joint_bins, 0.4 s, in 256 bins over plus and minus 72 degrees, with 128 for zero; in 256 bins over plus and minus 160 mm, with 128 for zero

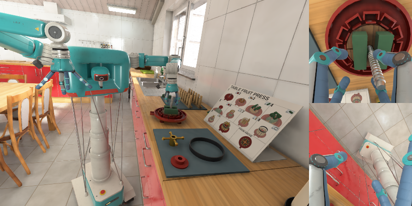R joints 102 74 -83 122 110 -84 -95, 373 -240 246, 1 1 -100, -95 31 -1, 62, tips 0 -38 123, 95 0 110, 0 38 123, -95 0 110. L joints 73 71 -71 109 -94 87 -120, 446 331 130, 4 11 -99, -99 -11 -5, 59, tips 0 36 123, 36 0 123, 0 -36 123, -36 0 123. Torso joints 531. Base. Camera 1059 -322 416, -73 60 -32, 62 78 8

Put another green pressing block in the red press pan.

128 128 128 128 128 128 128 126 128 128 128 128 128 128 128 128 128 128 128 128 131 129 130 128 131 131 128 141 128 133 128 133 128 128 128 123 128 123 128 128 128 128 128 128
